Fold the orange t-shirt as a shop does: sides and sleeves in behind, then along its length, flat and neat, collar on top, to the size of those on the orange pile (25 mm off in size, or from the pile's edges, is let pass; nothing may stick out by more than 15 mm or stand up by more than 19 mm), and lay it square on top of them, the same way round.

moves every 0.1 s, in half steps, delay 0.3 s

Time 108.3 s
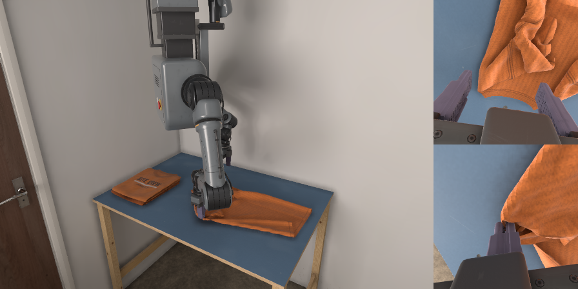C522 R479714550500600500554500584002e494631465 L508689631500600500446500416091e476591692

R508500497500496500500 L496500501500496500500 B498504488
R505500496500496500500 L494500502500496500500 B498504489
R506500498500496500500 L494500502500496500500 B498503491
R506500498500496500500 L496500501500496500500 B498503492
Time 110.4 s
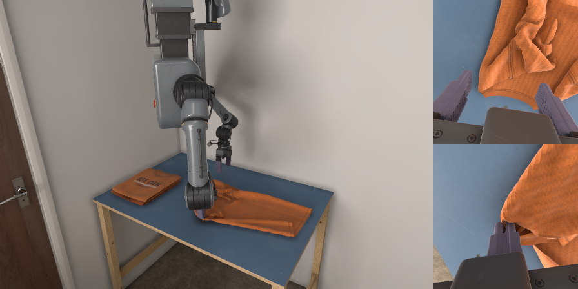C522 R478715549500600500554500584002e484630464 L508689631500600500446500416091e481590694

R497510497500500500512
R499504498
hold
R500498500
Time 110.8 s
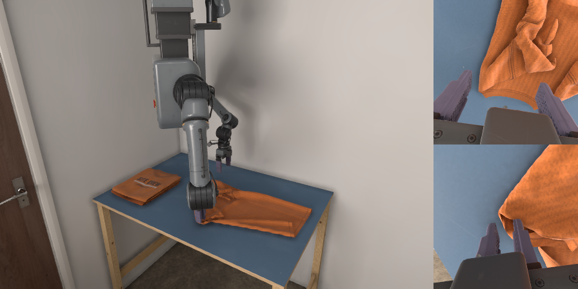C522 R477718548500600500554500584029e485630464 L508689631500600500446500416091e481590694

R500496500
R500490500
R500482500
R501474502
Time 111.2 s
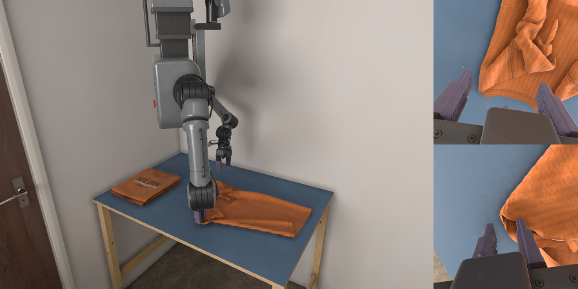C522 R477718548500600500554500584030e485630464 L508689631500600500446500416091e481590694

R506470500
R510468502
R512466505
R518470508
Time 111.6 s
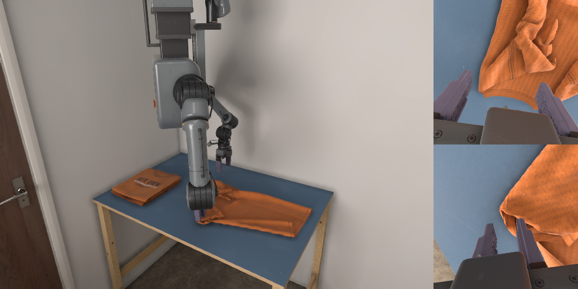C522 R477712548500600500554500584030e484629462 L508689631500600500446500416091e481590694

R522476510500500500504
R526480512
R527484513500500500509
R530488517
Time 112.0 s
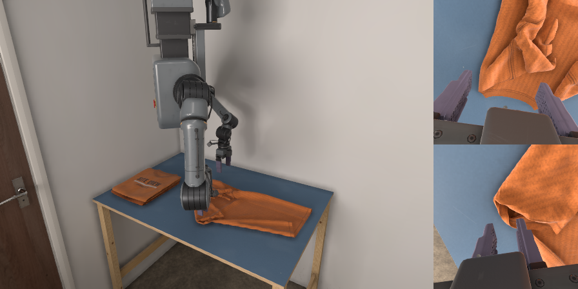C522 R481706550500600500554500584030e479629462 L508689631500600500446500416091e481590694

R534492518500502500511
R535498520
R537500521500500500505
R539502522
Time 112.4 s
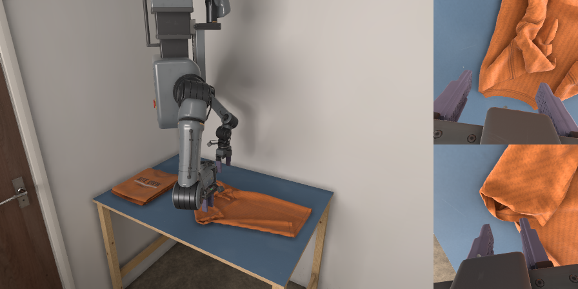C522 R488703553500600500555500584045e472631466 L508689631500600500446500416091e481590694

R539504524500500500504
R535506523
R531506521
R523506515
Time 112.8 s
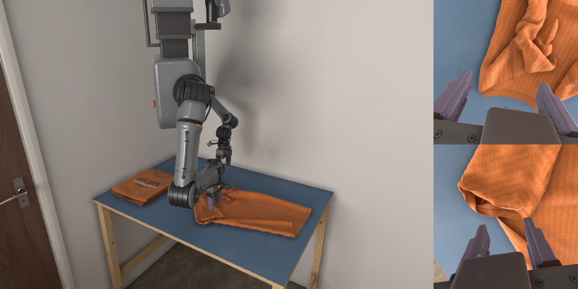C522 R496704558499600500555500584054e469634474 L508689631500600500446500416091e481590694

R516504510
R510502505
hold
hold
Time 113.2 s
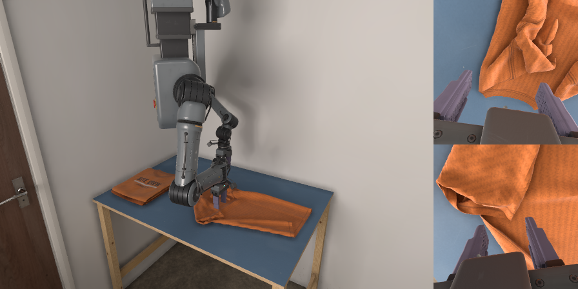C522 R502705561500600500555500584054e469636479 L508689631500600500446500416091e481590694

hold
R500508500
R500514500
R500522500
R499528498
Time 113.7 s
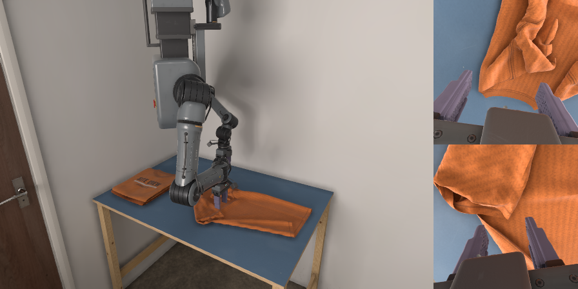C522 R502705562500600500555500584054e470636480 L508689631500600500446500416091e481590694

R499530498
R500532500
R500532500
R498530501
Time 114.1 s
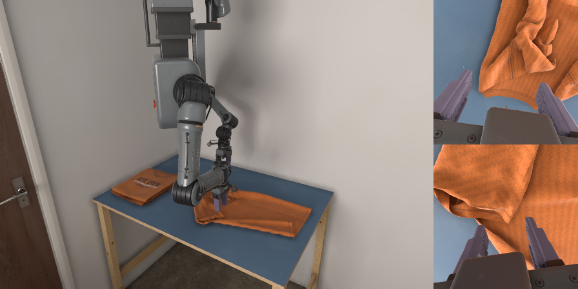C522 R502710562500600500555500584054e473636479 L508689631500600500446500416091e481590694

R500530500
R499530498
R500524500500500497500
R500516500
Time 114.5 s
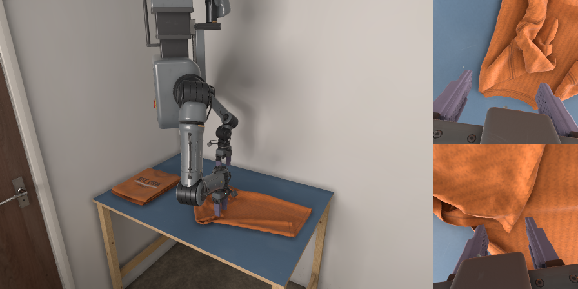C522 R502717562500600500555500584054e476636480 L508689631500600500446500416091e481590694

R500508500500500500500
hold
hold
R500500500500500500492
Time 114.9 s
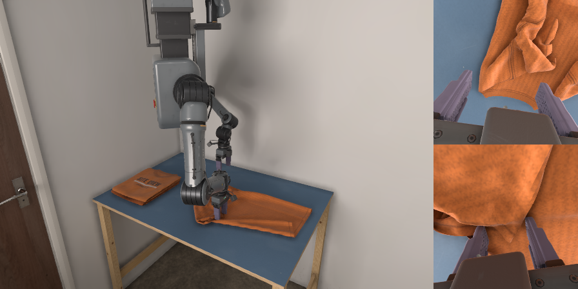C522 R502722562501600500555500584054e479636480 L508689631500600500446500416091e481590694

hold
hold
hold
hold
hold
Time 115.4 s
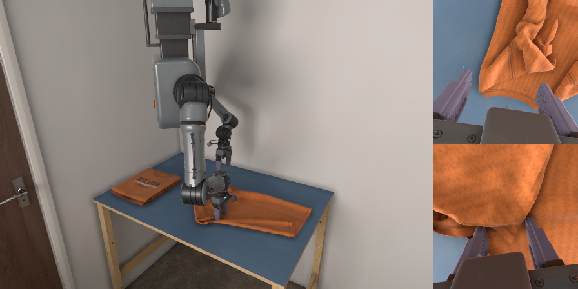C522 R502722562500600500555500584053e479637480 L508689631500600500446500416091e481590694

R500500500500500500492
hold
hold
hold
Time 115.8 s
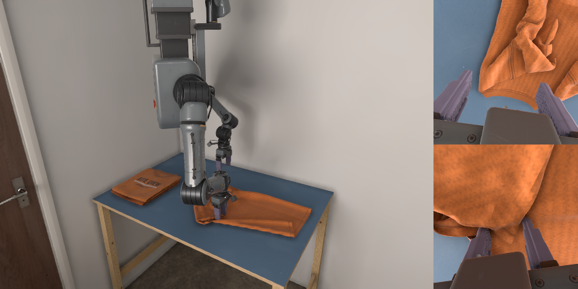C522 R502722562501600500555500584038e479637480 L508689631500600500446500416091e481590694

R500500500500500500492
hold
hold
hold
R500500500500500500492
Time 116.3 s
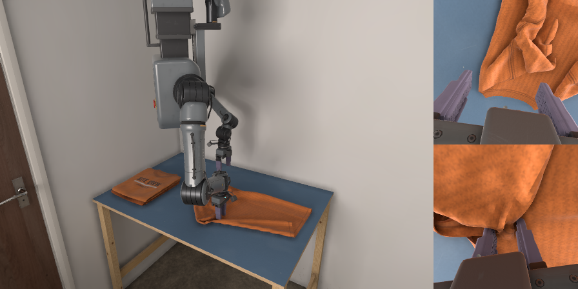C522 R502722562500600500555500584030e479637480 L508689631500600500446500416091e481590694

hold
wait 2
R500500500500500500492
hold
hold
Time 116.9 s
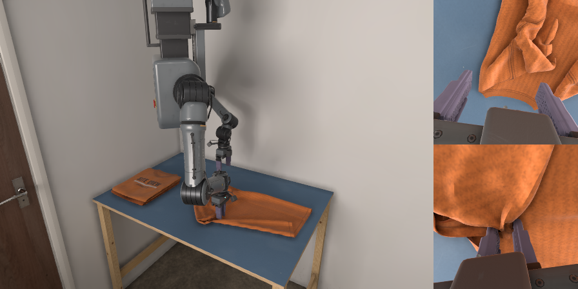C522 R502722562500600500555500584022e479637480 L508689631500600500446500416091e481590694

hold
R500500500500500500495
hold
R500500500500500500495
hold
